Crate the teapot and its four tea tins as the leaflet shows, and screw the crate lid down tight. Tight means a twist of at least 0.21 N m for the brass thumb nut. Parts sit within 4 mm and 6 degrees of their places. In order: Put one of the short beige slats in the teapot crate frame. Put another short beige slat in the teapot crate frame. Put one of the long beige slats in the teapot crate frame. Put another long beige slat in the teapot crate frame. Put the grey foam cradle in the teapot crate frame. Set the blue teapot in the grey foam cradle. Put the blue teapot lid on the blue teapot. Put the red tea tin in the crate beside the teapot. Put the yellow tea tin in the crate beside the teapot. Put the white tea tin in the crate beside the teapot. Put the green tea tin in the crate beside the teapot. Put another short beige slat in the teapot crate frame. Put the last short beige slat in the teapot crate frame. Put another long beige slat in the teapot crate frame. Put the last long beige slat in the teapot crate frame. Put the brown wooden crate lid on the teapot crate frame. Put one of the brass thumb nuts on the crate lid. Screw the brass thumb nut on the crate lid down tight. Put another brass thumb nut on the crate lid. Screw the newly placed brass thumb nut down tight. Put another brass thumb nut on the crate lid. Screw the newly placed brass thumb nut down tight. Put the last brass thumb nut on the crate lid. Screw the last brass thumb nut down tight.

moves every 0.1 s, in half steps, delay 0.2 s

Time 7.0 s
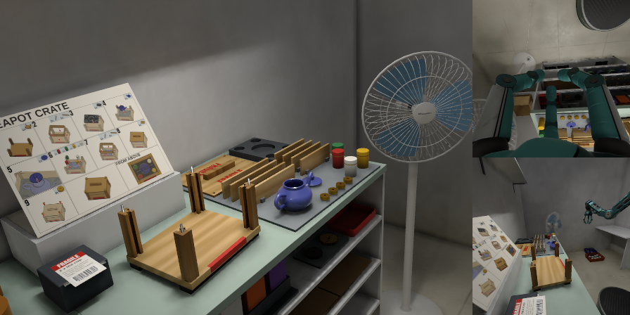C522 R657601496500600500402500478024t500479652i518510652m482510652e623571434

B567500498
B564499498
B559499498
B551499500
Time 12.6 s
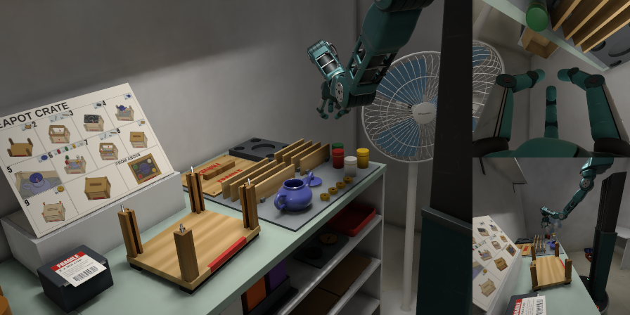C522 R570612612494585553430459558024t500479652i518510652m482510652e572571529

R456514504504568552500
R458514496496568552500
R460516487488568551500
R464516477481568547500
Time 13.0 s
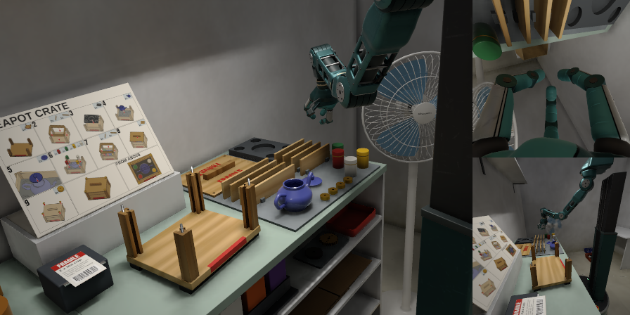C522 R561615614492579560484439578024t500479652i518510652m482510652e573571529

R468518468472568543500
R470518460466568539500
R476518453459566534500
R484520447453564526500
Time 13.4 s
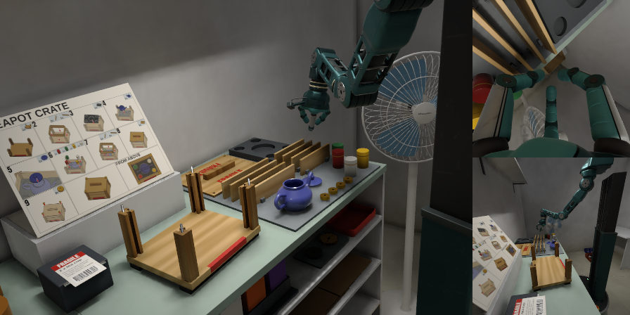C522 R554619607494587549542458581024t500479652i518510652m482510652e574571529

R493520441449564517500
R501522441448566511500
R507522450452566503500
R510524467461562499500
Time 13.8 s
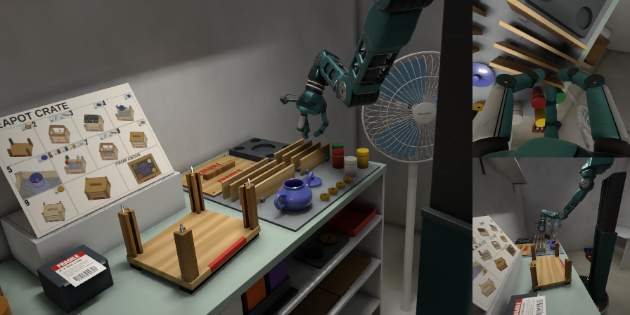C522 R552623595497598518580492560024t500479652i518510652m482510652e575571529

R506528491478546499500
R503530505494528501500
R501518506500512500500
hold
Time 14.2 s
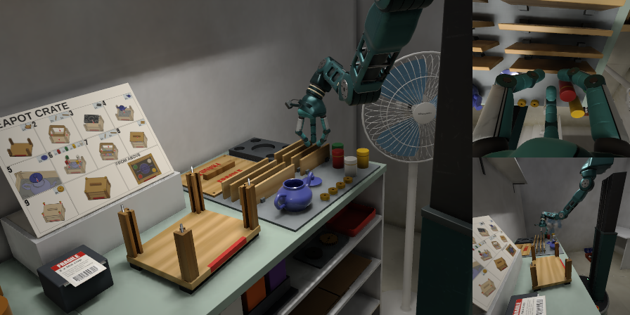C522 R553629591500600500595500530024t500479652i518510652m482510652e576570530

R500500500
hold
R500506500
R501520502
R501536502
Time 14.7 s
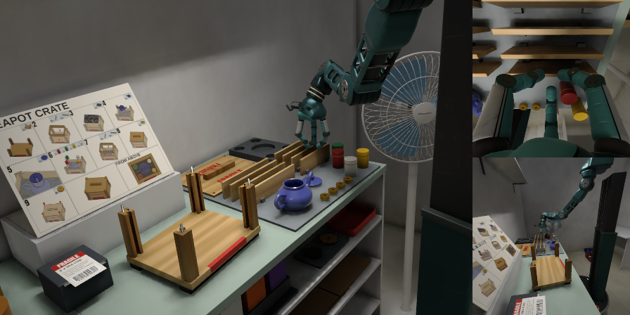C522 R553630591500600500596500528024t500479652i518510652m482510652e576570530

R501540502
R500534502
R500520502
hold
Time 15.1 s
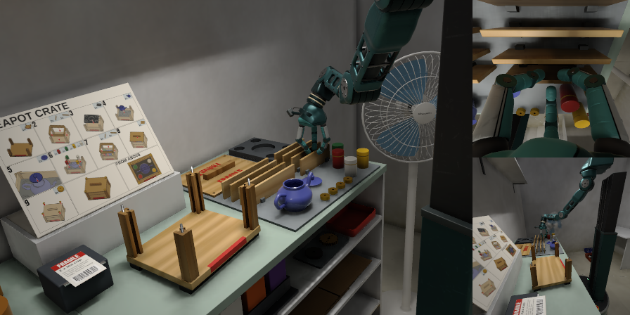C522 R553637591500600500596500528024t500479652i518510652m482510652e576569532

hold
Rt500501500
Rt500505500i496498500m504498500
hold
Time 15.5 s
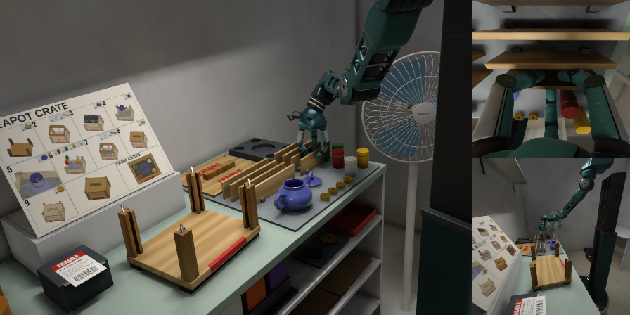C522 R553639591500600500596500528024t500479652i518510652m482510652e576569532

Rt500505500i496498500m504498500
Rt500502500
Rt500509496i489494495m511494495
Rt500518490i478487485m523487485
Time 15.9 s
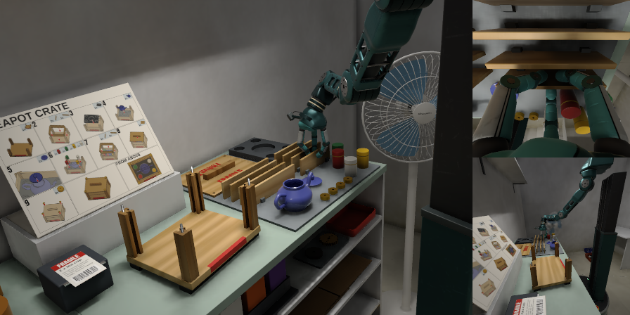C522 R553639591500600500596500528015t500485652i514508652m486508652e576569532

Rt500523486i472484479m529483478
Rt500517490i479488484m526485481
Rt500512493i483490488m524486483
R500498500t500510494i485492489m522487485
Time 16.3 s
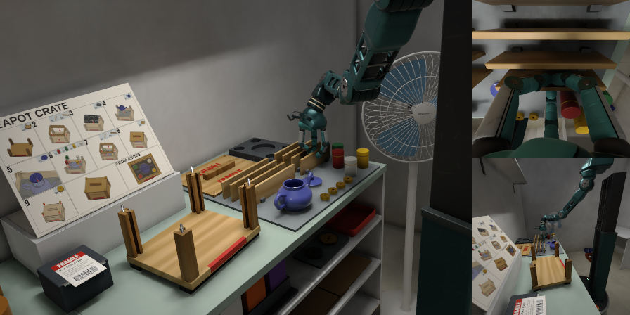C522 R553639591500600500596500528003t500493649i506504649m487508652e576569532

R500482500t500509495i487492491m521488487
R500462500t500508496i488493492m520489488
R493430494500492500500t500507496i489493493m519489489
R483404484500482500500i490494493m518490489
